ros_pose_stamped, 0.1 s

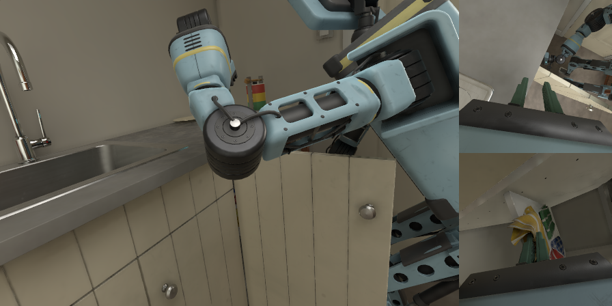R 518 59 553, 93 27 -24, 29 -14 95, 5. L 474 253 1011, 8 -46 -88, -98 -17 0, 30. Base. Camera 99 819 1064, 53 -80 -26, -85 -52 -12
right_pose: {position: {x: 0.5178, y: 0.0590, z: 0.5533}, orientation: {x: 0.540, y: 0.574, z: 0.528, w: 0.316}}
right_gripper: {position: 0.0053}
left_pose: {position: {x: 0.4736, y: 0.2527, z: 1.0110}, orientation: {x: 0.743, y: -0.624, z: 0.185, w: 0.156}}
left_gripper: {position: 0.0301}
base: {forward: 0.0000, left: 0.0000, turn_left: 0.000}

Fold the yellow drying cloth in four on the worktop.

right_pose: {position: {x: 0.5154, y: 0.0578, z: 0.5464}, orientation: {x: 0.536, y: 0.612, z: 0.483, w: 0.325}}
right_gripper: {position: 0.0040}
